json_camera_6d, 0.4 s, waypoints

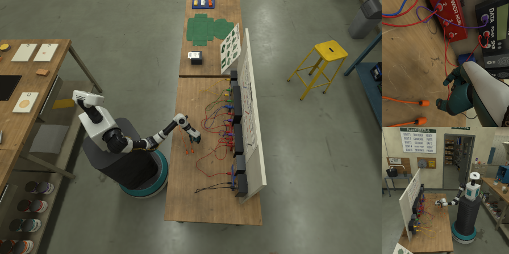R 32 117 1599, -2 85 53, 99 10 -13, 19, tips 15 23 125, 15 71 126, 6 43 74, -10 41 66, -21 39 60. Base. Camera 1562, -5 -47 -88
{"arm": {"position": [0.032, 0.117, 1.599], "rotation": [0.168, -0.523, 0.835, 0.986, 0.104, -0.134], "gripper": 0.019, "thumb": [0.015, 0.023, 0.125], "index": [0.015, 0.071, 0.126], "middle": [0.006, 0.043, 0.074], "ring": [-0.010, 0.041, 0.066], "little": [-0.021, 0.039, 0.060]}, "base": [0.000, 0.000, 0.000]}

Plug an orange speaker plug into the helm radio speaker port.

{"arm": {"position": [0.032, 0.118, 1.599], "rotation": [0.168, -0.525, 0.834, 0.986, 0.104, -0.133], "gripper": 0.019, "thumb": [0.015, 0.023, 0.125], "index": [0.015, 0.071, 0.126], "middle": [0.006, 0.044, 0.074], "ring": [-0.010, 0.041, 0.066], "little": [-0.021, 0.039, 0.060]}, "base": [-0.072, -0.062, 0.143]}
